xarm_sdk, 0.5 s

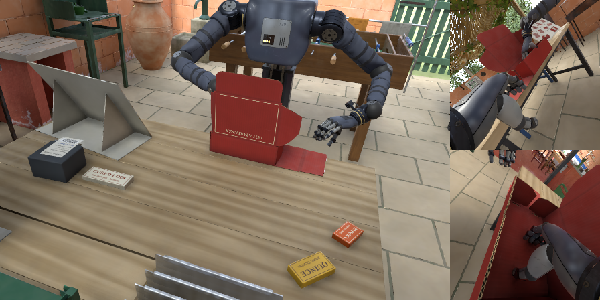R 533 -9 797, 1 1 -100, 28 96 1, 68, tips 15 4 124, 21 87 125, 4 87 125, -13 89 122, -27 90 109. L 381 294 799, 33 -39 -86, -53 68 -51, 70, tips 15 -5 124, 21 -89 125, 4 -89 125, -12 -89 122, -27 -91 109. Base. Camera 1594 269 1422, -81 -26 -52, -33 94 5
right.set_servo_cartesian([532.9, -8.7, 796.7, 179.6, 0.4, 164.0])
right.set_gripper_position(600)
right.move_thumb(15.0, 4.4, 123.9)
right.move_index(20.9, 86.8, 125.1)
right.move_middle(3.7, 87.4, 124.6)
right.move_ring(-12.5, 88.5, 121.6)
right.move_little(-27.4, 90.5, 108.8)
left.set_servo_cartesian([381.4, 293.6, 799.0, -149.3, 1.0, -141.5])
left.set_gripper_position(617)
left.move_thumb(15.1, -4.6, 124.3)
left.move_index(20.6, -89.4, 125.2)
left.move_middle(4.0, -89.3, 125.2)
left.move_ring(-12.3, -89.5, 121.6)
left.move_little(-27.4, -90.7, 108.6)
base.move(0.0, 0.0, 0.0)

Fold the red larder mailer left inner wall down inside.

right.set_servo_cartesian([532.0, -10.8, 788.0, 179.9, 0.1, 163.9])
right.set_gripper_position(579)
right.move_thumb(15.5, 6.5, 124.2)
right.move_index(21.2, 86.6, 125.3)
right.move_middle(4.1, 88.0, 125.2)
right.move_ring(-12.5, 88.0, 121.5)
right.move_little(-27.3, 90.4, 108.9)
left.set_servo_cartesian([384.8, 282.2, 788.3, -134.6, 0.8, -129.5])
left.set_gripper_position(558)
left.move_thumb(15.2, -7.6, 124.3)
left.move_index(20.6, -85.7, 125.2)
left.move_middle(4.0, -86.5, 125.2)
left.move_ring(-12.3, -86.5, 121.6)
left.move_little(-27.7, -89.9, 108.9)
